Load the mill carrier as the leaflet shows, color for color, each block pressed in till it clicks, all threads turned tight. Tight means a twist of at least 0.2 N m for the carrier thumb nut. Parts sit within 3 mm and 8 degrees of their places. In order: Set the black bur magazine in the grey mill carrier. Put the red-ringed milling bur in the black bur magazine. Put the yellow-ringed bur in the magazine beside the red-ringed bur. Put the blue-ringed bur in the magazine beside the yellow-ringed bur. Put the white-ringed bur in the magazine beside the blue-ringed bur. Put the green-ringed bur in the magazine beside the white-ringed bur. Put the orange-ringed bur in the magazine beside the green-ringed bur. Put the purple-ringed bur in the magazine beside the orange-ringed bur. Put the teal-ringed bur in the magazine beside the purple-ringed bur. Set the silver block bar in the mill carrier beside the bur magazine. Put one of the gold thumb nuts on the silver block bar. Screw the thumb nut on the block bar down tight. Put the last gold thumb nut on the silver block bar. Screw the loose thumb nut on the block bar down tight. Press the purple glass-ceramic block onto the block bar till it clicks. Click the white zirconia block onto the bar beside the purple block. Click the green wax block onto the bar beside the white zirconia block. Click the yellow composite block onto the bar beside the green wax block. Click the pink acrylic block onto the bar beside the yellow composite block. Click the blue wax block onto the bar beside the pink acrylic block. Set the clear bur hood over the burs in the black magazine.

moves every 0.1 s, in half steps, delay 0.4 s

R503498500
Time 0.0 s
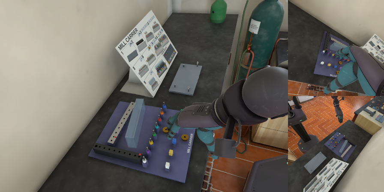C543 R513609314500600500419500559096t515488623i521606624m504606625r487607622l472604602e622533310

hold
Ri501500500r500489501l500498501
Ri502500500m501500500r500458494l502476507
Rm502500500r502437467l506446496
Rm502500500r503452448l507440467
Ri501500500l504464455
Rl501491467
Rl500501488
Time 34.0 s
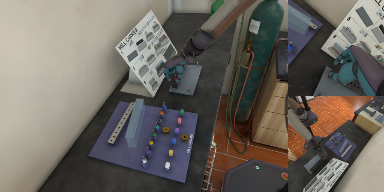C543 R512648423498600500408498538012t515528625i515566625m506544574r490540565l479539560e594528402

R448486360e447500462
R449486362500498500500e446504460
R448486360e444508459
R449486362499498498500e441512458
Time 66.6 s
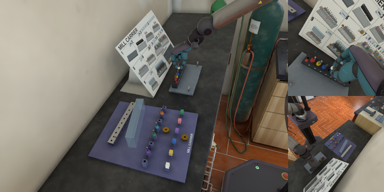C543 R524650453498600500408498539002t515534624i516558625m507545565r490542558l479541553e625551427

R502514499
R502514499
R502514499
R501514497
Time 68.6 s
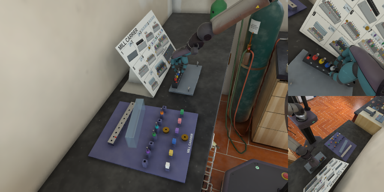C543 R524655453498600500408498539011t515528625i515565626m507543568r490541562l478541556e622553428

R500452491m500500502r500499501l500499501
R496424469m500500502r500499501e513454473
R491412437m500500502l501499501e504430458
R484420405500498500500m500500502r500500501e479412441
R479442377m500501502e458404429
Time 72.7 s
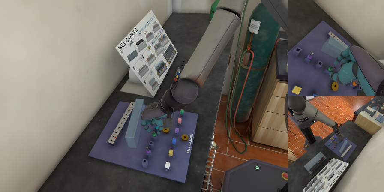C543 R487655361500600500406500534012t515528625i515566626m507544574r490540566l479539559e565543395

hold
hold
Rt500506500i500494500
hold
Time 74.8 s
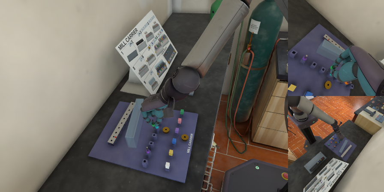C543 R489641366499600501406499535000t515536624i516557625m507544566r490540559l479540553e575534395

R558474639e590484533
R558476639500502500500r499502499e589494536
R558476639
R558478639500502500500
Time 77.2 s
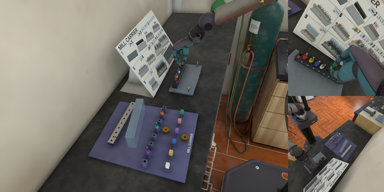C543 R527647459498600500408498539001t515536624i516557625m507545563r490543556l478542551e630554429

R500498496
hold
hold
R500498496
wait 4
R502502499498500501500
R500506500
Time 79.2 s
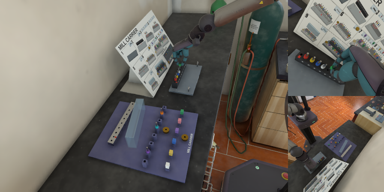C543 R527649458498600499408498539001t515536624i516557625m507545563r490543556l478542551e629556430

R502514499
R501514497
R501514497
R501514497
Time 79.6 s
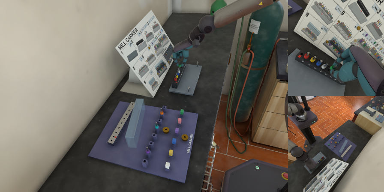C543 R526650458498600499408498539001t515536624i516557625m507545563r490543556l478542551e629556430

R502514499
R502514499
hold
R501506497
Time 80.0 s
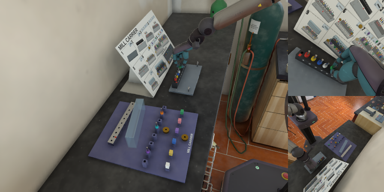C543 R527653458498600499408498539001t515536624i516557625m507545563r490543556l478542551e628557430

hold
Rt503513496i502488496
R501498497
hold
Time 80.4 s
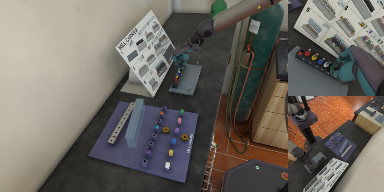C543 R527655459498600499408498539001t515536624i516557625m507545563r490543556l478542551e628558431

Rt501509497i501491497
Rt500503499i500497499
Rt500499500i500501500
Rt500497500i500503500
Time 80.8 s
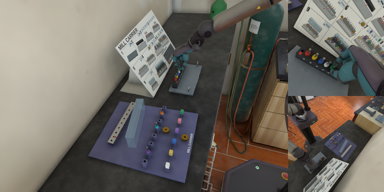C543 R527655459498600499408498539001t516536624i517557626m507545563r490543556l478542551e628558431

Rt500495500i500504500
Rt499493500i499507500m500498503r500498504l501498502
Rt499495500m500499503r500499503l501497503
Rt499498500m500499507r500498506l500498505
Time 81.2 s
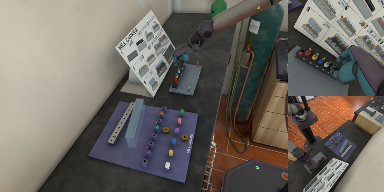C543 R527655459498600499408498539003t516534624i516559626m507545563r490543556l478542551e628558431

Rr500500504
Rm500500503r500500504l500500502
R501494497m499500502r500500502l501500502
R500476496m499500502r500500502
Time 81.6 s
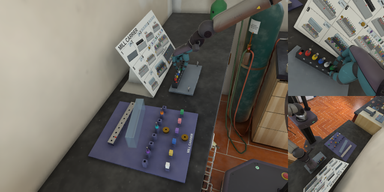C543 R527655459498600499408498539012t515528624i516566626m507544566r490542559l479539554e628558431

R497452490m500500502r500500502l501500502
R489428470m500500502e502452477
R479414444501498497500m500500502r500499501l500500501e489432465
R464422411e466416454
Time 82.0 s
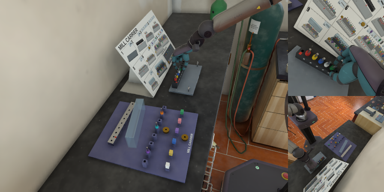C543 R527655459498600499408498539012t515528624i516566626m506543571r490541564l478539557e628558431

R454442386e445414449
R448466369e427416443
R446484364500498500500e413422438
R446496360500496500500e403430432
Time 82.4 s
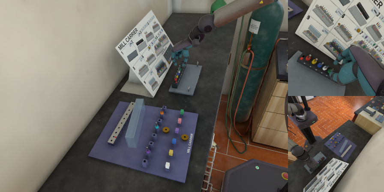C543 R525645454498600499408498538012t515528624i516567626m506543574r490541566l479539559e627549426

R446502360
R446504360
R444506360500498500500
R444506360499498498500
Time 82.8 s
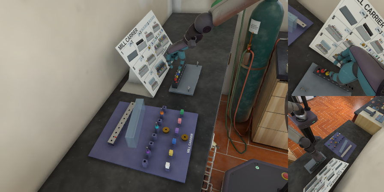C543 R516639435499600500407499538012t515528624i516567626m506543574r490540566l478539559e615537417

R445508362e422498465
R445518364500498500500e421512477
R450528373500498500500e419526485
R462542401e427536496
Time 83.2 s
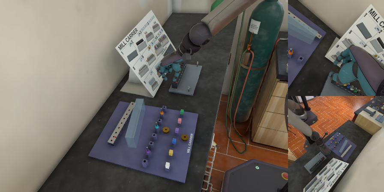C543 R508640414499600500407499536012t515528624i516567626m506543574r490540566l478539559e600530407

R474548435500498500500
R487540466
hold
hold
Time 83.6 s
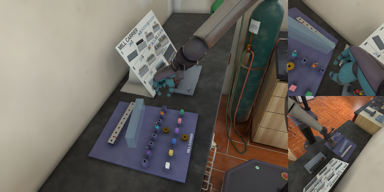C543 R499643393500600500406500535012t515528624i516567626m506543574r490540566l478539559e588533404

hold
hold
hold
hold
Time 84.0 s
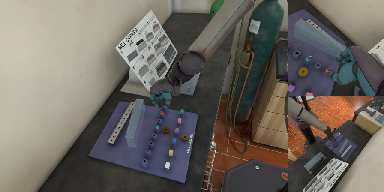C543 R497649387500600500406500534012t515528624i516567626m506543574r490540566l478539559e584537405

hold
R504500503
hold
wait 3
R504510498502500499500
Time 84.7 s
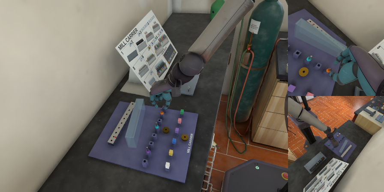C543 R497649387500600500406500534012t515528624i516567626m506543574r490540566l478539559e583537405

R504522498
R504534498
R502538499
R502536499
R502528499
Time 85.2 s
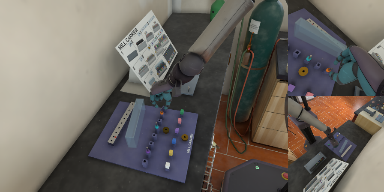C543 R497651388500600500406500534012t515528624i516567626m506543574r490540566l478539559e583538406

R503518501
R503510501501500502500
hold
hold
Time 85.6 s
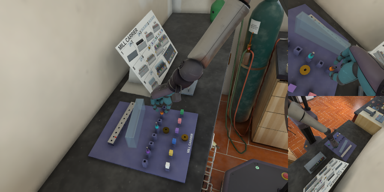C543 R497656387500600500406500534012t515528624i516567626m506543574r490540566l478539559e580542408

hold
R502498499
Rt500505500i500493500
hold
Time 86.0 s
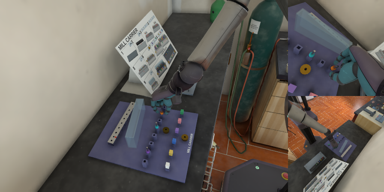C543 R497658388500600501406500534012t515528624i516567626m506543574r490540566l478539559e580543409

Rt500505500i500492499
Rt500505500i501493500
Rt500504500i501494500
Rt500503499i501496498
Rt501507497i501492496m500500498r500500498l501501499
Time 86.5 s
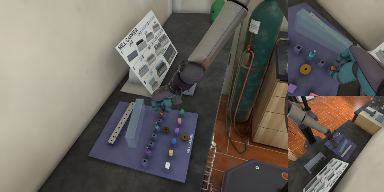C543 R497658387500600501406500534005t515532624i516560626m506543574r490540566l478539559e580543409

Rt501512495i502488494m500500497r500500497l501500497
R502496499t501513496m500500497r500500497l501500497
R502478499i502488496m500500497r500500497l501500497
R503454501m500500497r500500497e519466484
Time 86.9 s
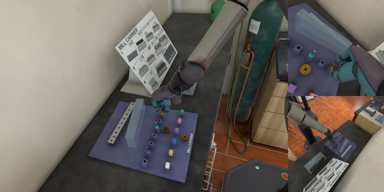C543 R497657387500600501406500534002t515533625i516557626m506543574r490540566l478539559e580543409

R507432505t501508498i501492498m500500497r500500497l500500498e534448474
R514418515t501504499i501495499m500500497r500501497l500500498e547438470
R536420545m500500497l500501498e570434474
R558428576500502500500l500501499e589436480
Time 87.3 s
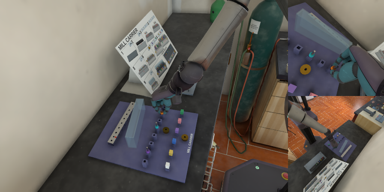C543 R497656387500600501406500534001t515534624i516557625m506544570r490540562l479539555e581541407

R580446606r500501500l500501500
R589460621498502501500
R589470630498502501500
R585474634
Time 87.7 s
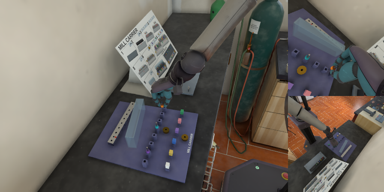C543 R499645391500600501406499534002t515534624i516557626m506544566r490541558l479540553e590531404

R577474640499504503500
R568474645
R559474649
R549476652500502500500
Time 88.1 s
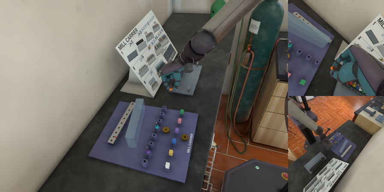C543 R512639409500600500406500535002t515534624i516557626m506544566r490542559l479540553e605525403

R541480654
R534492653500502500500
R529524642e559618573
R523556623501502502500t501506499i501494498
